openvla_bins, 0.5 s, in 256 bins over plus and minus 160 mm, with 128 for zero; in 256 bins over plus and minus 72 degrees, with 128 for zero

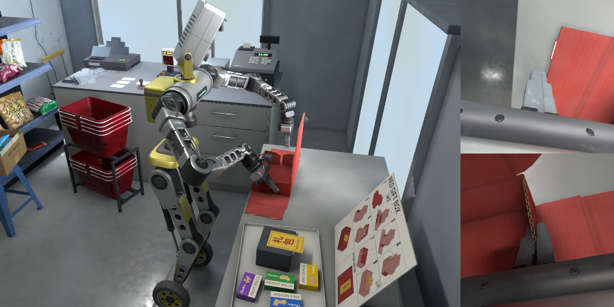R 188 144 1592, 67 72 18, -28 47 -84, 2. L 287 -45 1943, 7 89 45, -28 45 -85, 0. Base. Camera 1801, 1 -87 -49

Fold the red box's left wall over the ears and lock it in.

128 128 128 128 128 128 0 125 142 128 128 128 128 0 128 128 128
